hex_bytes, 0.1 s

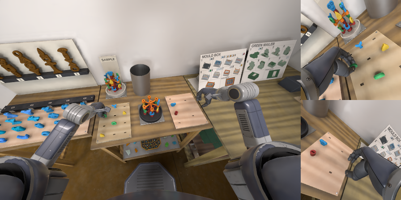R 305 481 362, 0 100 0, -18 0 98, 33, tips 15 23 124, 24 71 125, 7 71 125, -10 40 66, -21 39 60. L -293 551 316, 0 100 0, 18 0 -98, 4, tips 15 -37 124, 24 -56 125, 7 -55 126, -10 -40 62, -21 -39 55. Base. Head -3 52. Camera 594, 0 79 62, 100 0 0

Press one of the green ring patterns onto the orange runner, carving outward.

800800800800800800A868008008008008008008008008008008008008008008007FD80C7B3800800800FFF8008008008008008008008008008018017E98027F67ED800800800800800
